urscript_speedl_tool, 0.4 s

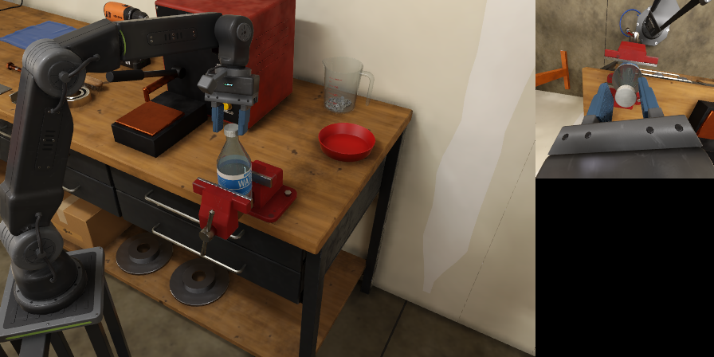R -75 503 800, -7 94 -32, -97 0 22, 41. Camera 767, 0 62 78, 100 0 0

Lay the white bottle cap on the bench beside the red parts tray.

speedl(in_tool([-0.004, 0.006, -0.005, -0.42, 0.30, 0.98]), a=5)
rq_move(210)
